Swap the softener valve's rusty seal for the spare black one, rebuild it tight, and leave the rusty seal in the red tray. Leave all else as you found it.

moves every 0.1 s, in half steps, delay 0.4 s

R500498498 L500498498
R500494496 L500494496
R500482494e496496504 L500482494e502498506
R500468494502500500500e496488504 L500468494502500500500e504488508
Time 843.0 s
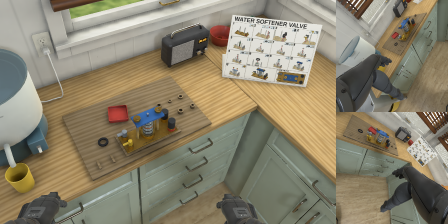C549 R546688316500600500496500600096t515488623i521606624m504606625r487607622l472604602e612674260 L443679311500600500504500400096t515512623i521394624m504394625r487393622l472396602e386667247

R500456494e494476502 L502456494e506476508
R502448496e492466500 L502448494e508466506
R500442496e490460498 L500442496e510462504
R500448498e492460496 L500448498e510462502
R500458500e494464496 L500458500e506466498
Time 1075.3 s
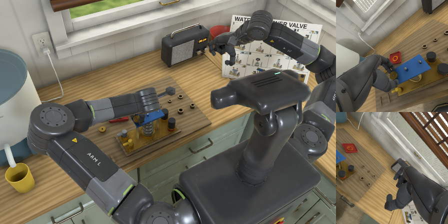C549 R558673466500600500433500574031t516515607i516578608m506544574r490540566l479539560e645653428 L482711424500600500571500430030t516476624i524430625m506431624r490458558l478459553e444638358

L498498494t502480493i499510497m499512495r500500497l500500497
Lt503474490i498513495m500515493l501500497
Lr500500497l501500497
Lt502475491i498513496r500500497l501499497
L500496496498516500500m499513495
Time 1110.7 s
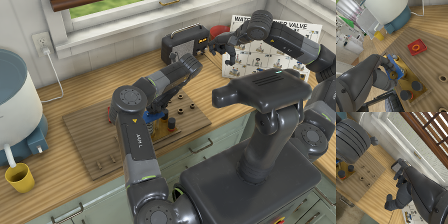C549 R558673466500600500433500574031t516515607i516578608m506544574r490540566l479539560e645652428 L501711436500600500583500556023t514472625i524434626m506435626r490460566l479461560e486650385

L496496498500616498500t501479493i499513496e421508479
L498496498502616500500r500500497l500500498e421506475
L498496498502616500500t500478492r500500497l500500498
L498496498500616500500t500477492i498511497
L498496498500616500500r500499498l500499498
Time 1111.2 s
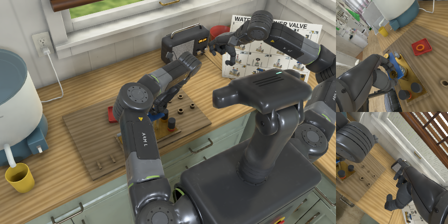C549 R558673465500600500433500574031t516515607i516578608m506544574r490540566l479539560e645652428 L501711436500600499598500519019t516470624i523435625m505437625r490460561l479461555e476650382

L498496498500616500500
L498496498500614498500
L498496498500616498500r499499499l500499499
L498496498500610498500t500485496i499507498m500507498r500499499
L500496498500598498500t500496499i500502499m500502499r500501500l500500501e458490455
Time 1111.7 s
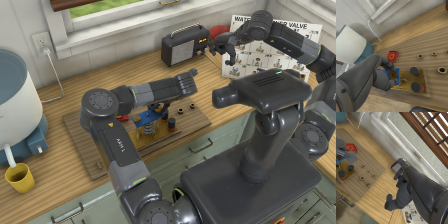C549 R558673466500600500433500574031t516515607i516578608m506544574r490540566l479539560e645652428 L501711436499600500573500432019t515470624i523436625m505437625r490460558l479460552e455646371

L500498498500584498500t500501500i500499500m500499500r500501501l500501501e483460471
L500496498500568498500t500501500i500499500m500499500e497456484
L500496498502536498500t500502500i500498500m500498500
L498496498502512498500t500502500i500498500m500498500
L498498498t500505500i500496500m500495500r500500502l501500501
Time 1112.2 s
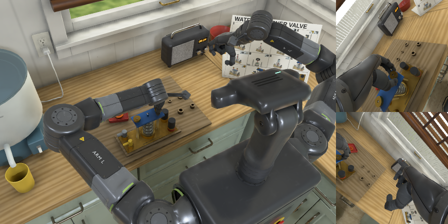C549 R557673466500600500433500574031t516515607i516578608m506544574r490540566l479539560e645652428 L501711436499600499478499402021t515471624i524434625m505435625r490460557l478459552e442643358

Lm501495500r500500504l500500503
Lt500503500r500501504l500501503
L500498498498488500500i500499500m501499500r500502503
L500500496498460500500i500499500r500500502l500500502e502522510
L500498496500434500500r500500502l501500502e501552516
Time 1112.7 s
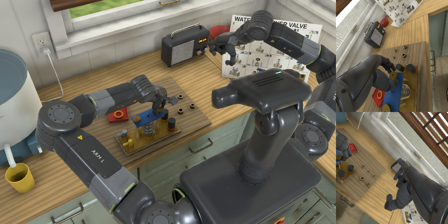C549 R558673466500600500433500574031t516515607i516578608m506544574r490540566l479539560e645652428 L501711436500600500462500407029t515475624i524431625m505431625r490460559l478460553e441641356

L498498496500418500500e517544529
L498498498500402502500r500500502l500500502
L500498500500390502500l500500502
L502496500500384504500
L502498498500382504500r500499501
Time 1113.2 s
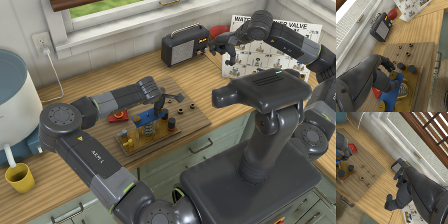C549 R558673466500600500433500574031t516515607i516578608m506544574r490540566l479539560e645652428 L501711436500600499502499400033t515477624i524429625m506429625r490461564l479461557e442647360

L500498496500382504500e594504561
L498498496500384502500t500496500i500504500m500505500l500500501
L498496496500384502500e584534545
L500498496500384502500t500496500i500504500m500505500
Re502500498 L500500496498386502500t500496500i500504500m500505500e587512531
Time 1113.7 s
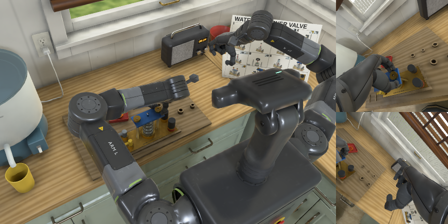C549 R558673466500600500433500574031t516515607i516578608m506544574r490540566l479539560e645652428 L501711436500600499586499450033t515477624i524429625m506429625r490460566l478461559e462647375

L500500496498386502500t500496500i500504500e591482523
L500496496500384502500t500501500i500502500m500501500e593474519
Re500504500 L500496498502418502500t501492498i499502499m500504498r500500499l501500499e570480512
L498496498502504500500t502483495i499506498m500508496r500500497l501500497e506490502
L498498496500580498500t502476492i498511496m499512494e448502492
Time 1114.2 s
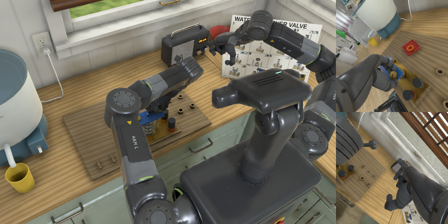C549 R558673466500600500433500574031t516515607i516578608m506544574r490540566l479539560e645652428 L501711436500600498592501540023t515473624i524434625m506435626r490460566l478461560e483651384

L498498496500614498500t502479493r500500497e419510483
L498496496500616498500t501478493i498512497m500512496r500500497l501500498e419512479
L498496498500616498500i499511497l501500498e417510473
L500496498500614498500r500500497l500500498
L500496498500614498500i499510497r500500497l500500498
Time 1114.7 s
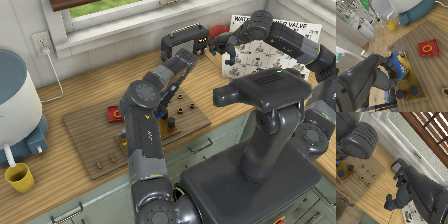C549 R558673466500600500433500574031t516515607i516578608m506544574r490540566l479539560e645652428 L501711436500600499593501537019t516471624i523436625m505437624r490460563l479461557e481649383

L500496498500616498500
L500496498500614498500m499511495r500499497l500499498
L500496496500614498500
L500496496500616498500
L500496496502612498500t500486496i499506498m500507497
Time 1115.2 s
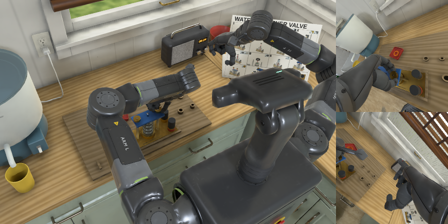C549 R558673466500600500433500574031t516515607i516578608m506544574r490540566l479539560e645652428 L501711436500600498579499439019t515471624i524437625m507437626r490460559l479461554e459647373

L500496496502598496500t500498500i500501500m500501500r500500501e454504453
L500498496500590496500t500501500i500499500m500499500l500501501
L500496498500542498500t500502500i500499500m500499500e483518485
L500498498500474500500t500502500i500499500m500498500e502522508
L500500496500426500500t500502500i500498500m500498500
